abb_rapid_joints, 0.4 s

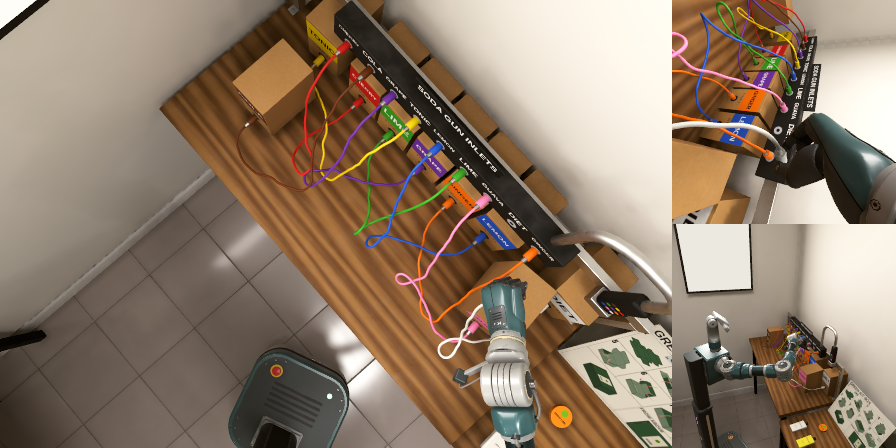R joints 108 56 -96 95 67 -51 -19, 683 -255 338, 57 -44 -70, 61 79 0, 4, tips 16 33 124, 16 58 125, 6 45 63, -10 43 56, -22 42 51. Torso joints 730. Base. Camera 569 88 1338, 8 3 -100, 43 -90 1
MoveAbsJ [107.8,56.4,-96.2,95.3,67.3,-50.7,-19.2], vmax, fine, tool0;
g_MoveTo 3.9;
Set_thumb [15.9,32.6,123.8];
Set_index [16.1,58.0,125.5];
Set_middle [6.4,45.0,62.9];
Set_ring [-10.0,43.4,55.8];
Set_little [-22.0,42.0,50.9];
Set_torso [729.8];
Set_base [0.0,0.0,0.0];

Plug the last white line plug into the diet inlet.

MoveAbsJ [102.0,44.0,-94.4,77.9,81.1,-41.1,-40.1], vmax, fine, tool0;
g_MoveTo 0.0;
Set_thumb [20.7,66.3,107.9];
Set_index [22.8,24.1,106.5];
Set_middle [6.3,45.0,62.8];
Set_ring [-10.2,43.7,55.5];
Set_little [-21.2,41.2,50.9];
Set_base [-0.1,0.0,0.0];
